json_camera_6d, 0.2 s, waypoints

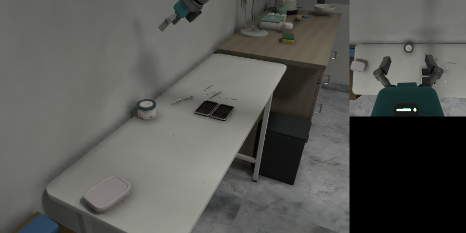R -23 -267 888, -63 45 63, 44 -47 77, 70. Camera 563, -1 -86 -52
{"arm": {"position": [-0.023, -0.267, 0.888], "rotation": [-0.642, -0.760, -0.099, 0.435, -0.468, 0.769], "gripper": 0.070}}

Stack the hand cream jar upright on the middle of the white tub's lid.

{"arm": {"position": [-0.023, -0.265, 0.890], "rotation": [-0.639, -0.763, -0.100, 0.436, -0.466, 0.770], "gripper": 0.070}}
